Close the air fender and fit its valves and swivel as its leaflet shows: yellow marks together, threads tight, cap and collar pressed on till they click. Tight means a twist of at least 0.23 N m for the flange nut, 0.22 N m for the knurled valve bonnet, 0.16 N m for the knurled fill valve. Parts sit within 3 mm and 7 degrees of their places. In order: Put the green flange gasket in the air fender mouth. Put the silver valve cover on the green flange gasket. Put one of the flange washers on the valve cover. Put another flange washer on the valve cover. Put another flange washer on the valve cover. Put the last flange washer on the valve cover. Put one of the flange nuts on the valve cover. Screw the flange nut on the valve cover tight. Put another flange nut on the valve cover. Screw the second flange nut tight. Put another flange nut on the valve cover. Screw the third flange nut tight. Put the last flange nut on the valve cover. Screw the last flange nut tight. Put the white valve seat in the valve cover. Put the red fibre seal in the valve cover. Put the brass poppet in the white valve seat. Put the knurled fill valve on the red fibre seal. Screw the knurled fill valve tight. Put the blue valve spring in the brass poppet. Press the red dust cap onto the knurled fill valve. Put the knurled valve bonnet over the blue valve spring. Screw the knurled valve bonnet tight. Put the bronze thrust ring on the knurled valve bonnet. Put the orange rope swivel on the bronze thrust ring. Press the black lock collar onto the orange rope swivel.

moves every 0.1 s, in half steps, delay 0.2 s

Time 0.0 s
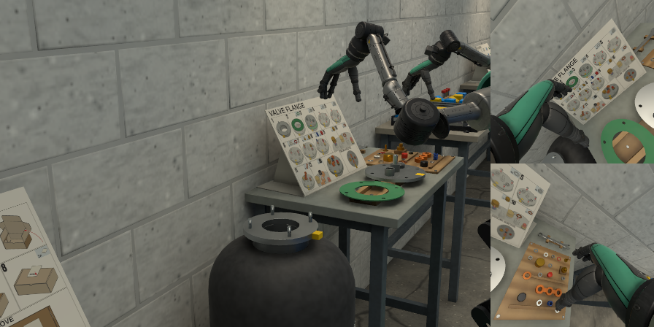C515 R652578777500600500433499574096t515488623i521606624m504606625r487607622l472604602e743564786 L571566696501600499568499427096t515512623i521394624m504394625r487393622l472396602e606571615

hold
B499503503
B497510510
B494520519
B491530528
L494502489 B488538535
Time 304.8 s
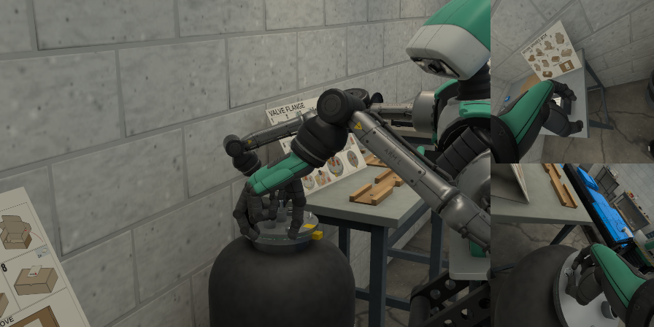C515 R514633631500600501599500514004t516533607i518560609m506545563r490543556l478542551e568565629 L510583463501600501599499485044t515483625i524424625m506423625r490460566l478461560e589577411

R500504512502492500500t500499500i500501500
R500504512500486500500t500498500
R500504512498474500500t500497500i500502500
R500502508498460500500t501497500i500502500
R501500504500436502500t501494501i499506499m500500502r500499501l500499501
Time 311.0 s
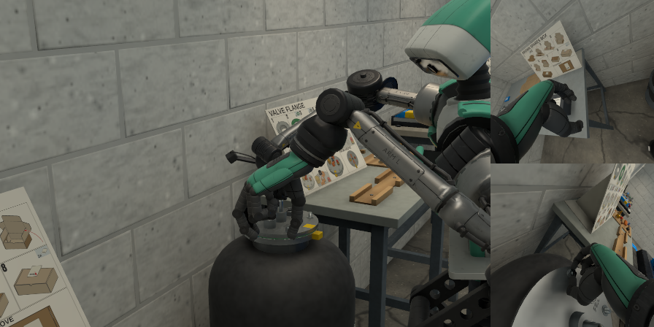C515 R514633633499600500530500595005t513532607i519561610m507545563r490543556l478542551e579554640 L510583464501600501599499485044t515483625i524424625m506423625r490460566l478461560e589577411

hold
hold
hold
R504504501500508498500t511525483
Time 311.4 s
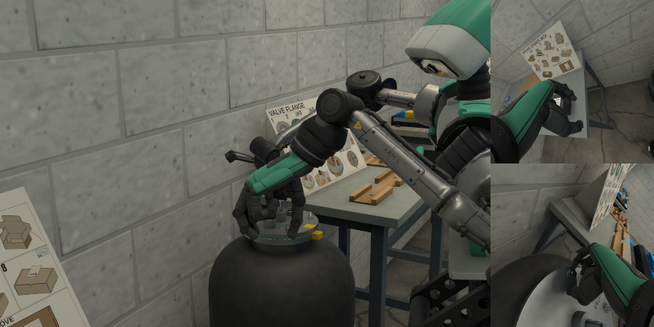C515 R514633633498600500534500594005t513532607i519561610m507545563r490543556l478542551e578555640 L510583464501600501599499485044t515483625i524424625m506423625r490460566l478461560e589577411

R504504501500514498500
R504504501500516500500
R504504501500516500500
R504502501500512500500
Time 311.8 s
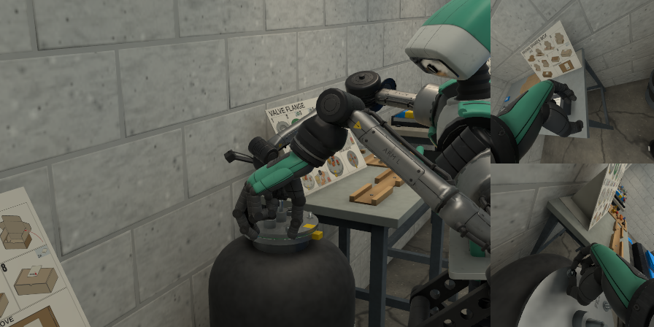C515 R514633633499600500538500593005t513532607i519561609m507545563r490543556l478542551e577555639 L510583464501600501599499485044t515483625i524424625m506423625r490460566l478461560e589577411

Rt512526482i506474480
hold
hold
R504504501500508498500
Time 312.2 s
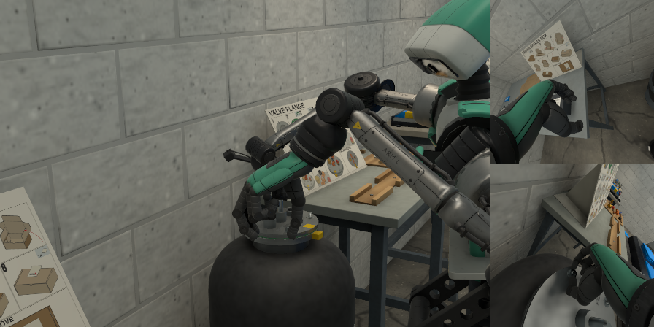C515 R514633633498600500543500590006t513532607i519561609m507545563r490543556l478542551e577556639 L510583464501600501599499485044t515483625i524424625m506423625r490460566l478461560e589577411

R504504501500514498500
R504504499500518500500
R506502499500516500500
R506502499500512500500
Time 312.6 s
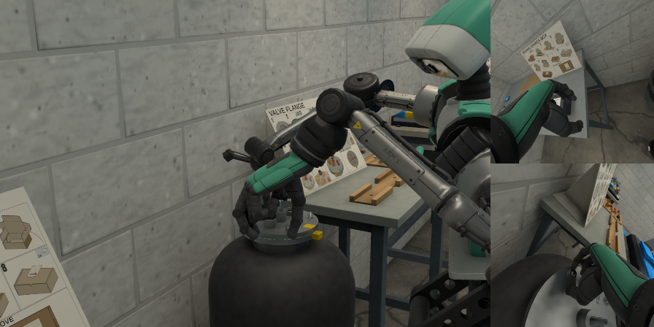C515 R514633633499600501547500588006t515532608i519561610m507545563r490543556l478542551e576556638 L510583464501600501599499485044t515483625i524424625m506423625r490460566l478461560e589577411

hold
hold
Rt508521487i504479486
Rt503508496i501492496
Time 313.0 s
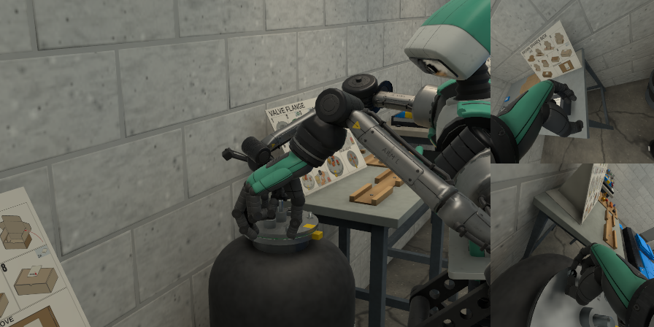C515 R514633633498600501553500585006t516532608i519561609m507545563r490543556l478542551e575557638 L509583464501600501599499485044t515483625i524424625m506423625r490460566l478461560e589577411

Rt500499500i500501500
hold
Rt495496501i499504501
Rt498497500i500504500
